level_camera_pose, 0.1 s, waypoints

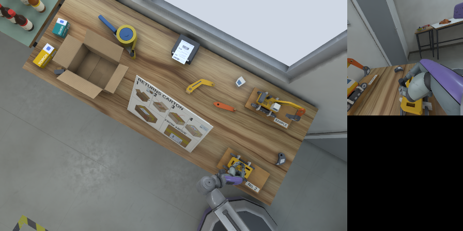R 333 1268 -110, 45 57 69, 82 5 -57, 0, tips 14 37 122, 16 62 122, 7 33 75, -8 29 68, -17 31 61. Base. Camera 1416, 1 99 10, 100 -1 0
R583817223545557569582505443000t500500500i500500500m500500500r500500500l500500500 B500500500

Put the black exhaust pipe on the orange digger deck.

R583817223545557569582505443001t501505499i501495499r500500499l501501501
